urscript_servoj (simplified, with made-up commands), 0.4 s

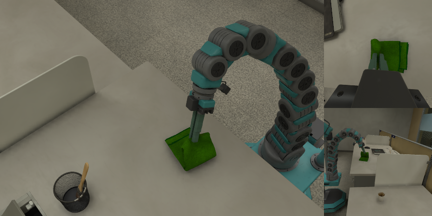R joints 17 3 8 10 9 37 0, 501 -137 947, 41 26 -87, -22 -90 -38, 6. Torso joints 216. Camera 944 204 1851, -40 -43 -81, -75 66 1
servoj([0.2916, 0.0585, 0.1340, 0.1832, 0.1523, 0.6372, 0.0052])
rq_move(236)
set_torso([0.216])

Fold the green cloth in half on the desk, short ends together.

servoj([0.3122, 0.0600, 0.2781, 0.2052, 0.1603, 0.6204, -0.0577])
rq_move(240)
